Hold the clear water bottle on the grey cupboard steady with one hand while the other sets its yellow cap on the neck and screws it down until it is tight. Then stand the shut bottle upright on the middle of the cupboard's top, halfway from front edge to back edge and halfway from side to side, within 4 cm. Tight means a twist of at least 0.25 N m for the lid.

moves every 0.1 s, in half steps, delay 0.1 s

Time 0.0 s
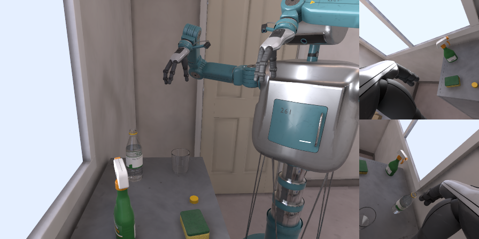C517 R500532492500600500433500426096t515488623i521606624m504606625e528526567 L566518421500600500567500574096t515512623i521394624m504394625e641483396

hold
R500506500 L500506500e492516493
R498520499e498520499 L498520499e480546486
R498536499e496538495 L497538498e471574482
R497550498e497548498 L497550498e468588480
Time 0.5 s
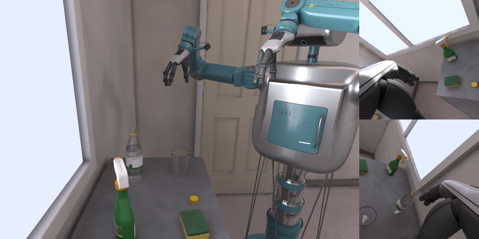C517 R500536492500600500433500426096t515488623i521606624m504606625e528529567 L566522421500600500567500574096t515512623i521394624m504394625e637492394

R498558499e503544506 L498556499e467590481
R500560500e511536513 L500558500e469590482
R502550501500500500500e511530513 L502552501e471580486
R502540501e508524509 L502542501e475568491
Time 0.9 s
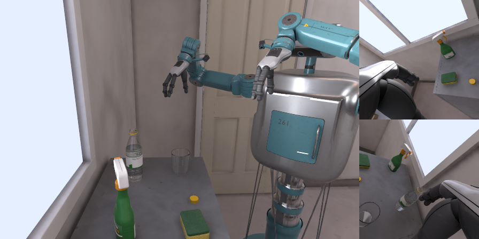C517 R499547491500600500433500426096t515488623i521606624m504606625e529538569 L566534421500600500567500574096t515512623i521394624m504394625e631510390

R502532501e506522506 L502532501e480556495
R501518503e501524498 L502518501e486538501
Re499510497 L501506503
hold
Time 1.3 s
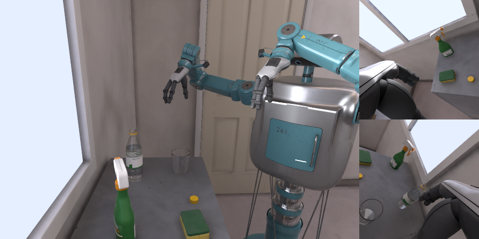C517 R499552492500600501433501426096t515488623i521606624m504606625e530542569 L566538421500600500567500574096t515512623i521394624m504394625e628518389

R502498501
hold
L499502497
R497502498498500499500t500502501i500498501m500497500 L497504498t500498501i500502501m500503500
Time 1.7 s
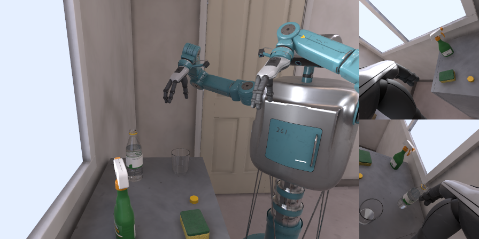C517 R500552492500600501433500426096t515488623i521606624m504606625e530541570 L566538421500600500567500574096t515512623i521394624m504394625e628518389

R488508498495504497500t500503501m500499500 L488516500500504500500t500492501i500508501m500508500e501502498
R476516493490508494500t500514504i500491503m500495501 L475534500500510500500t500489501i500511501m500512500e505500496
R457526487483512490500t500503501i500497501m500497500 L459556495500516500500t500488500i500513500m500512500e508498493
R444534485477514487500t500510502i500494501m500497500 L446572495500518500500t500488500i500511500m500512500e504498497
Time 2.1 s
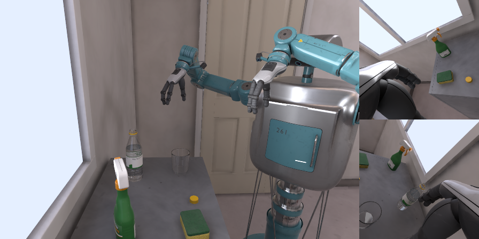C517 R495554490504600493430498429089t515497625i521599626m504602626e532539572 L562545421500600500571500570080t515501624i521407626m504406625e629518389

R439538486476516486500t500496499i500502499 L441580494500520500500t500488500i500511500m500512500e493518496
R438538484476516486500t500496499 L440580496502522501500t500488500i500511500m500512500e482538495
R438540484476516486500 L438582495502522501500t500495500i500502500m500501500
R439540482476516486500 L439582493501522503500t500485498i500508499m500503499
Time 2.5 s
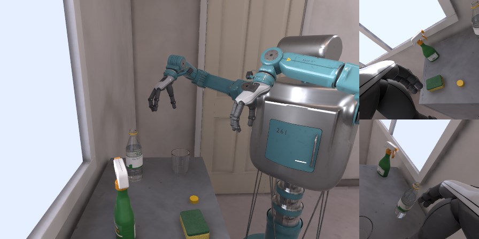C517 R483562486513596476422495438093t515493625i521601625m504601626e532540572 L549561420501600500581499559054t515488624i521419626m504418625e626524388

R440538485476516486500 L440582496499522502500t500498500i500503500m500503500
R441538483476516486500 L440582496499522502500t500494500i500506500m500505500
R441540483476516486500 L438582495500522500500t501484497i500513498m500509499
R441542483476518486500 L439582493502522501500t500502500i500499500m500501500e477548512
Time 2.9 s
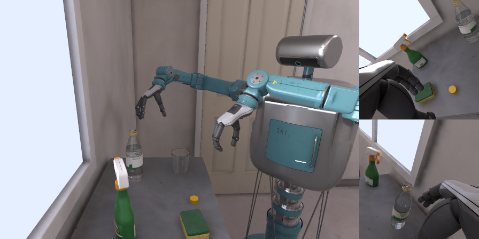C517 R471570482519588458415494448094t515493624i521601625m504601626e529544568 L537578419501600500589499545038t516478624i521426625m504423625e620535390

R441542483476518486500 L440582496501522503500e474554518
R444542482476516486500 L440582496501522503500e474564522
R446544479477516485500 L443586495499520502500
R447544477477516485500 L444586494499520502500
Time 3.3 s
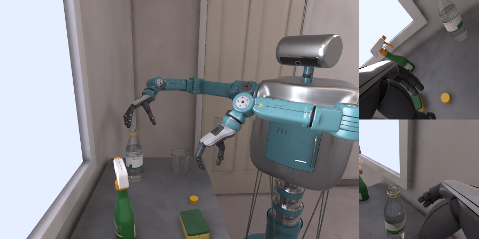C517 R459578477523577440409495459094t515493624i521601625m504601626e524551563 L525595418501600500595499531047t515484624i521422625m504422625e615547394

R451548473476516486500 L447588496500522500500
R459546470477516487500 L454586497502522501500
R475540472481514489500 L466574499501518503500
R489530475486512492500 L482556499499512502500
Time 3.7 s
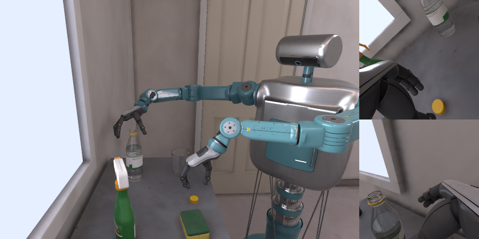C517 R450587471523564427405499470094t515493624i521601625m504601626e521559557 L515612417501600500599499517047t515484624i521422625m504422625e610558403

R499516486 L494530499499506502500
R501504494498502499500 L497510501
hold
R500500500
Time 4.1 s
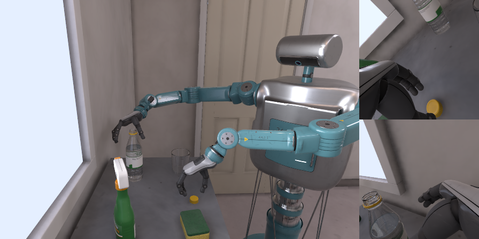C517 R450589469522562424404500473094t515493624i521601625m504601626e520560556 L514616417500600500599500514047t515484624i521422625m504422625e609561404

hold
R506504494 L503504499
R513508482 L504510500
R520516465 L504518500
R526524450 L504524500
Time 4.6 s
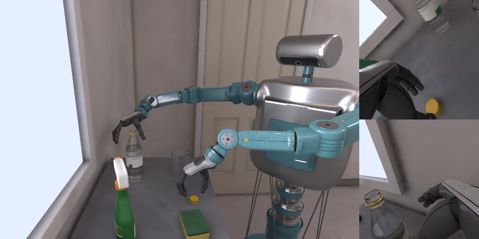C517 R452590466522562424404500473094t515493624i521601625m504601626e520561555 L515617417500600500599500514047t515484624i521422625m504422625e610562404

R524526449t500504500i500495500m500496500 L503526499
R518524455 L502524501
R511518465t500504500i500495500m500496500 L502518501t500498500i500502500m500501500
R508516473t500504500i500496500m500495500 L500514500t501489499i500507499m500503499
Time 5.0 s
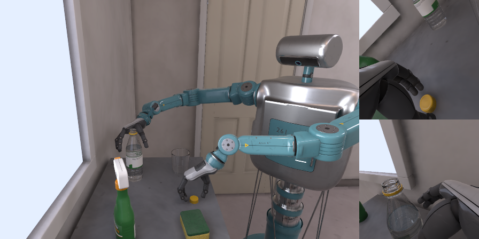C517 R456596456522562424404500473085t515497625i521596625m504597625e519564552 L515623417500600500599500514047t515484624i521422625m504422625e610565404

R505512482t500504500 L500510500t500497500i500502500m500501500
R502506492t500499500i500499500m500501500 Lt500489498i500507499m500505499
Rt500507501i500494501m500498500 Lt499504501i500498501m500501501
R500500500t500501500i500499500 L500502500
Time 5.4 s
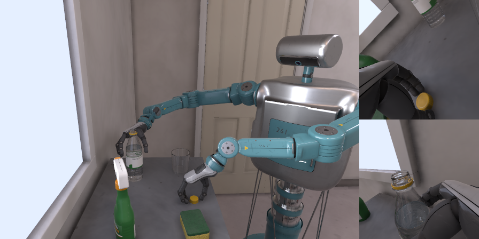C517 R457597453522562424404500473080t515499625i521593625m504595626e519565550 L515624417500600500599500514034t515475623i521428625m504425624e610565405

Rt500506500i500495500m500492500 Lt500500501i500503500m500503500
Rt500507499i500491499m500488500 Lt500490500i500510500m500510500
Rt500508500i500490500m500488500 Lt500488500i500512500m500512500
Rt500509500i500489500m500488500 Lt500491500i500507500m500508500
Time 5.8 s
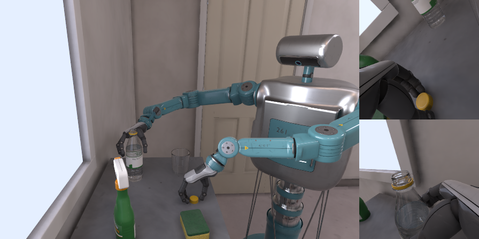C517 R457597453522562424404500473062t515507625i521584625m504585626e519565550 L515624417500600500599500514028t515476625i521433625m504431625e610565405

Rt500501500i500498500m500499500 Lt501489497i500506498m500500499
Rt501514499i500493499m500497499 Lt503477492i499512495m500502497
Rt502527496i499486498m500494498 Lt504469487i499518492m500506496
Rt502532495i499481497m500490498 Lt503472489
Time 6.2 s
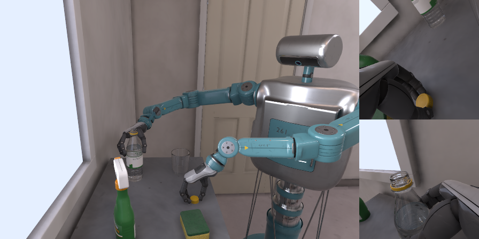C517 R457597453522562424404500473058t515509625i521581625m504583626e519565550 L515624417500600500599500514023t515472624i521434625m504433624e610565405

Rt502530495i499480497m500490498 Lt503472489i499522493m501510497
Rt502532493i500477496m500486497
hold
hold
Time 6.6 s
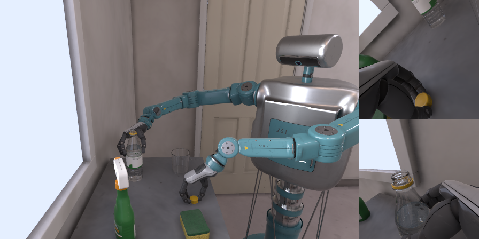C517 R457597453522562424404500473054t515512625i521580625m504581625e519565550 L515624417500600500599500514022t514471624i522434625m504434625e610565405

hold
R501492498500498500500 L502484501
R504484497500496500500 L502464501500496500500e500472488
R516476493497494501500 L503438502500488500500
